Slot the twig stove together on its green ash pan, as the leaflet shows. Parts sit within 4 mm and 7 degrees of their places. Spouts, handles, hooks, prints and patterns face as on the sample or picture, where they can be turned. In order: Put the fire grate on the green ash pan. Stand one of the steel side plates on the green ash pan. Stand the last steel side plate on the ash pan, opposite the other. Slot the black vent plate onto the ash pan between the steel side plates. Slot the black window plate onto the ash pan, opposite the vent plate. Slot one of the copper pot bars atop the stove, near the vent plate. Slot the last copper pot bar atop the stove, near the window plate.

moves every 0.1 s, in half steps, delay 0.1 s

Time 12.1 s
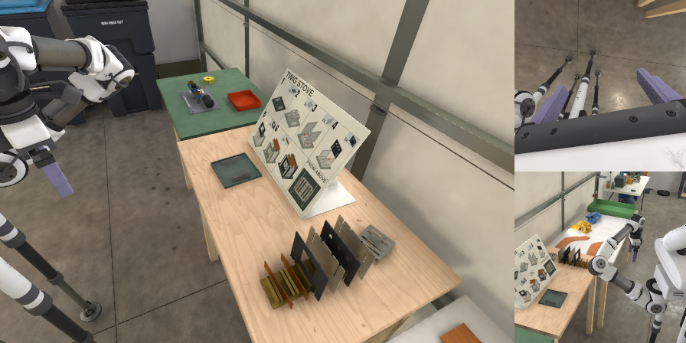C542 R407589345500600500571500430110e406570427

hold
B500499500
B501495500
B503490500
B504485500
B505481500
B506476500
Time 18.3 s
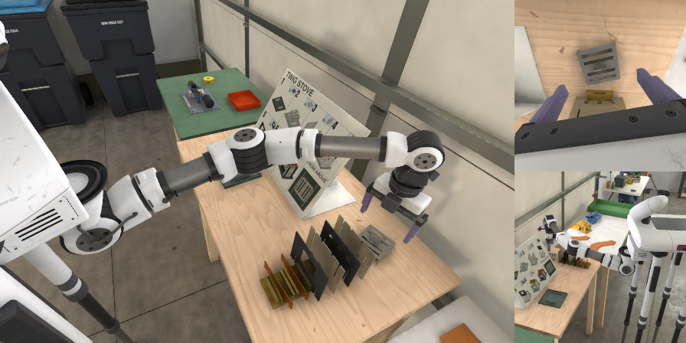C542 R583643358500600500563500423110e496600379

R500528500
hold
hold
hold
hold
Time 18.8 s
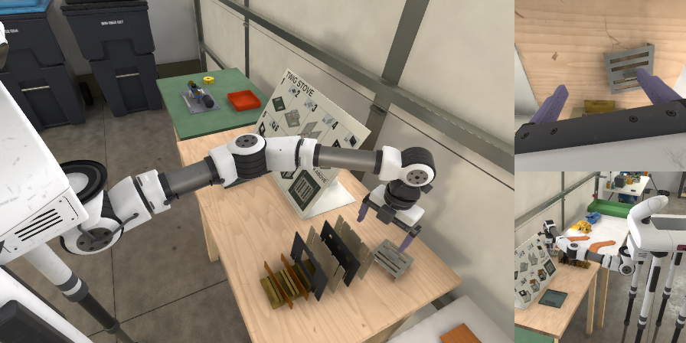C542 R583651358500600500563500422110e496604380

R506502488
R513506474500502500500
R523514457
R527520449500502500500
R525528453
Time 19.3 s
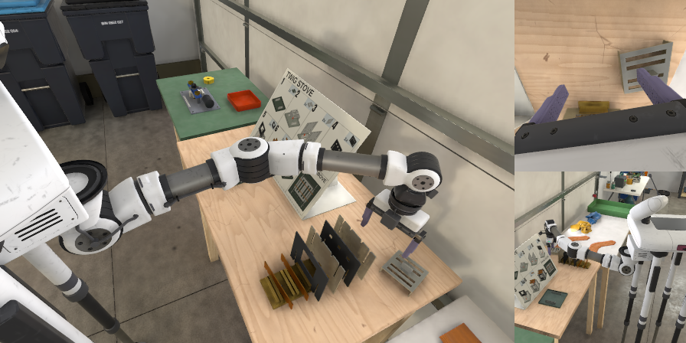C542 R585652354500600500562500422110e498604376

R519534465500502497500
R511544480
R506556488
R503562493
R502564496506500508460
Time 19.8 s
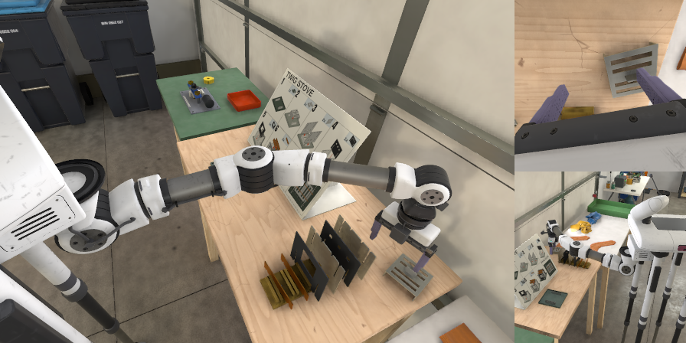C542 R589654347504600498561496421109e500606371

R500564497510500510460
R500562497512500511460
R507510500501500502510
R504508502502500503504
hold
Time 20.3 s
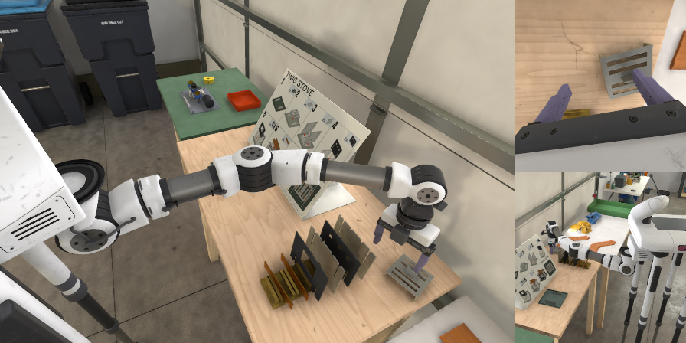C542 R590655345507599492561489421093e500607373

hold
hold
hold
R501490502
R502478499
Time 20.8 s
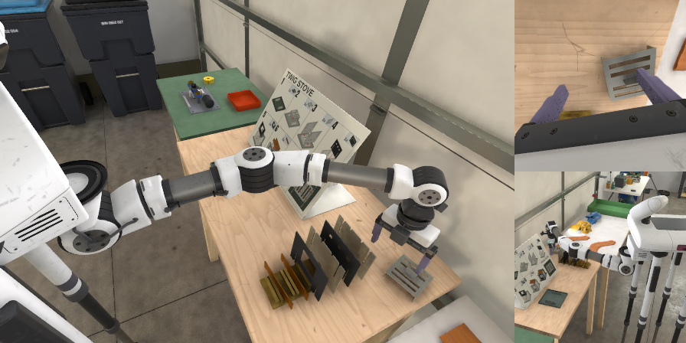C542 R590656346505600494561492421109e500607372

R506466488507500500500
R511466478515500497500
R520476459520500493500
R526496450521502488500
R524506454516502488500
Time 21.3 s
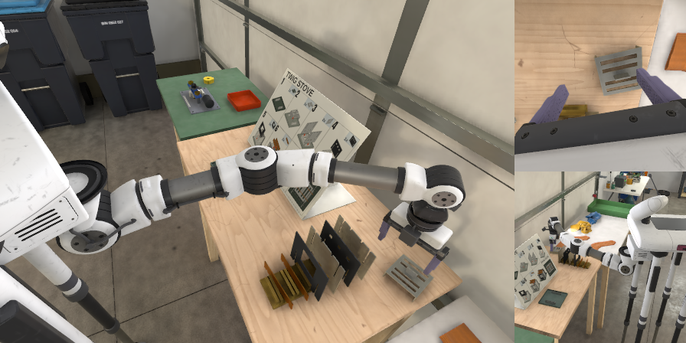C542 R592649342507600503561498421109e502602365

R515508470511500492500
R510504486507500495500
R504502495
hold
hold
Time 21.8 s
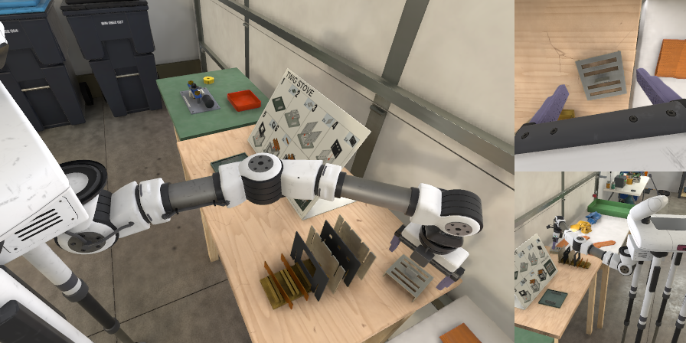C542 R596650335514598512560501420109e504602359

hold
hold
hold
R500500503
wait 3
R499510498
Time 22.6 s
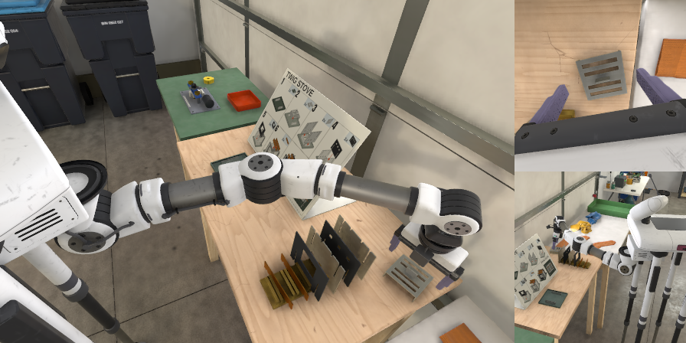C542 R596650335514598512560501420109e503602359

R499520496499498498500
R500536497
R500542497
R500544500
R500540500
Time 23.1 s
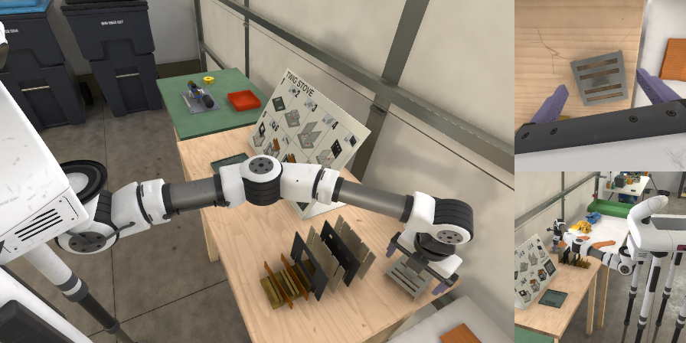C542 R596657334514598511561500421109e503605361

R500528500
R499518498
hold
hold
hold
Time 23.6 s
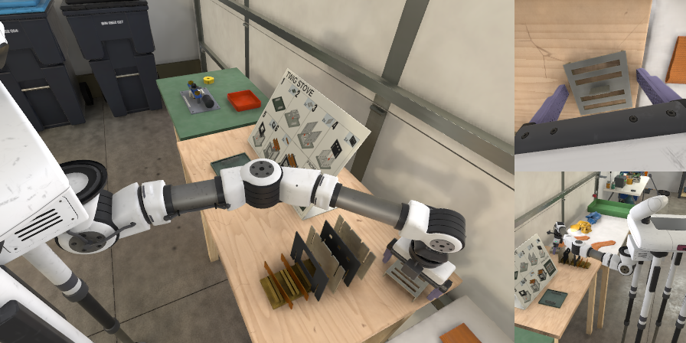C542 R596663334514598511561500421109e503608361

R500500500500500500460
R500500500500500500460
R500500500500500500460
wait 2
R502500499500500500460
R500500500500500500460
R500500500500500500490
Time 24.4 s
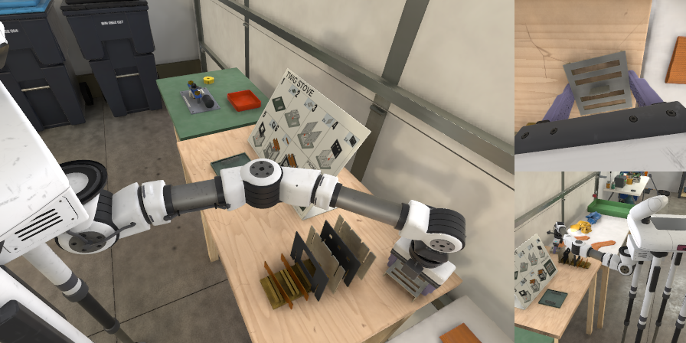C542 R596663334514598511561500421081e503608361

R500500500500500500490
R500500500500500500490
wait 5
R500484500500500500505
R498462501500498500500
R495426506500492500500
R486400512500484500500
R475388523500478500500
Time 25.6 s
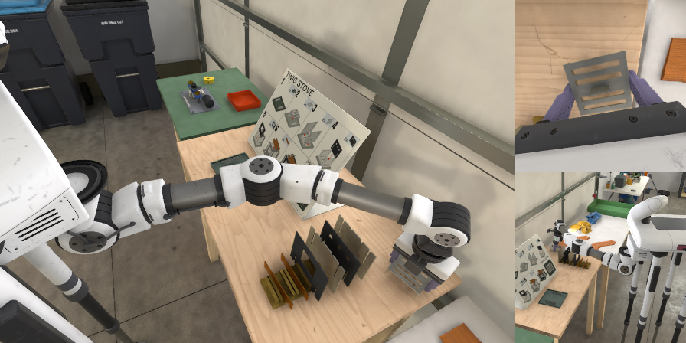C542 R596656335514598512562500422081e503604361

R458392534500474500500
R443408550500472500500
R426424557498472501500
R413444561498472501500
R403462561500470500500e441482600
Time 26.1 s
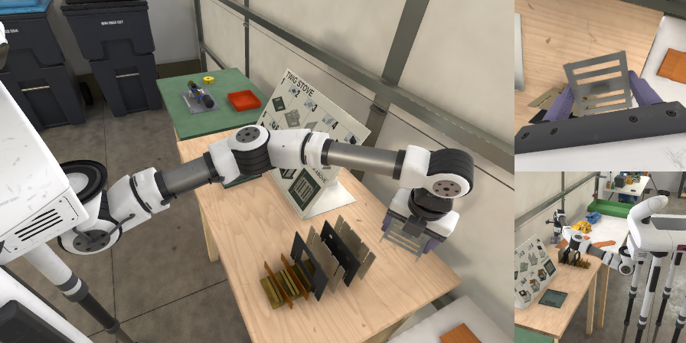C542 R584631344512598514578500437081e497591374

R398478560501470502500
R394490558500472503500
R391496557500472503500
R390500556498472501500e414480580
R391502557500470500500e406468571
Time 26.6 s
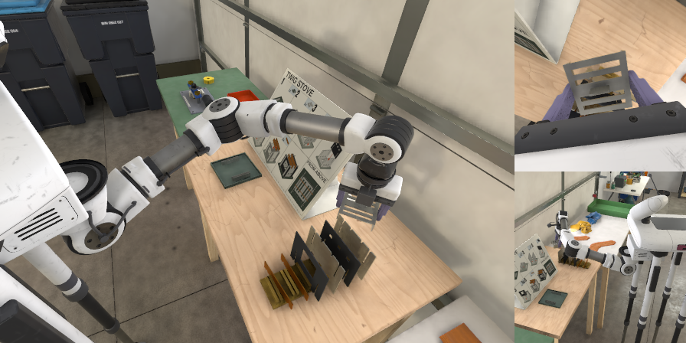C542 R559626359508598516591499458081e480588398

R393504561500470503500e403472564
R396506564500470503500
R400506566498472501500
R403508571500472500500
R405510574498472501500
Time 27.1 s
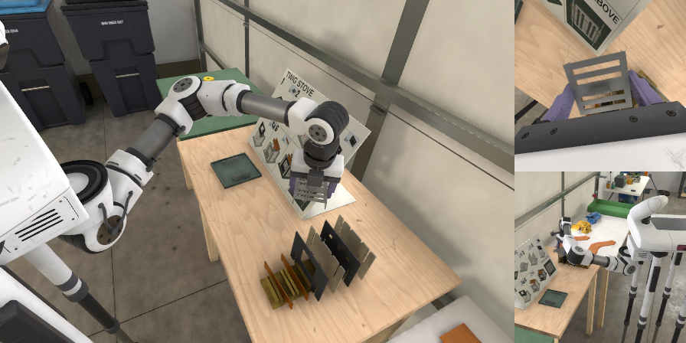C542 R533627374504598518598499482081e456583414

R409512579498470501500
R414512583498470501500
R418514585501472502500
R422516587501472502500
R424520590500472500500
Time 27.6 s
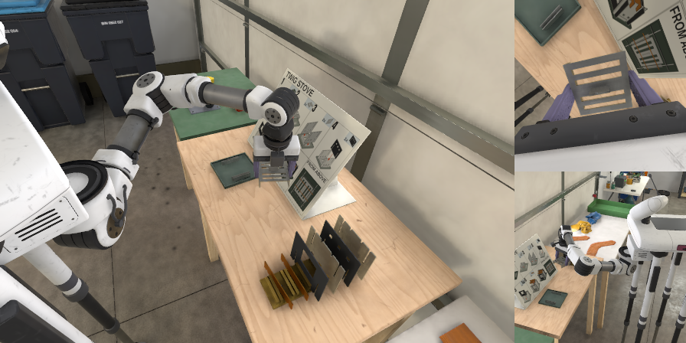C542 R511630395499598517600500507081e430585423

R428524592500472500500e406506505
R434528593500472500500e409490496
R436532594501472502500e419494493
R440540592500472500500
R445552588500472500500
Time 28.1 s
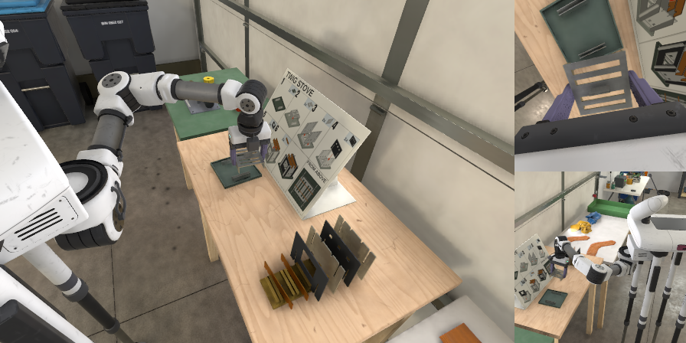C542 R493637418495598517595500531081e407586424

R454564577500480500500
R463572563500488500500
R479566537
R491548519
R500524503
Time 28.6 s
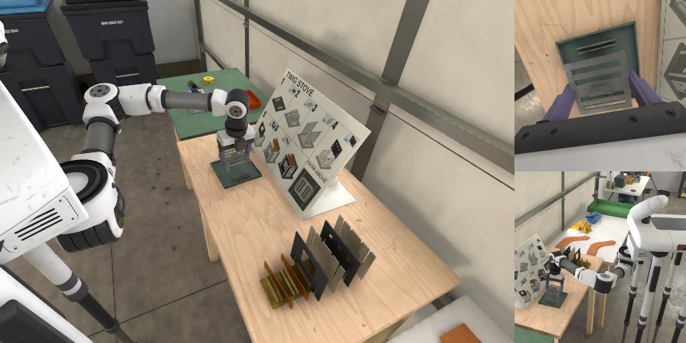C542 R483653436492599515589500546081e396594425

R500508500
hold
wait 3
R500496497
hold
hold
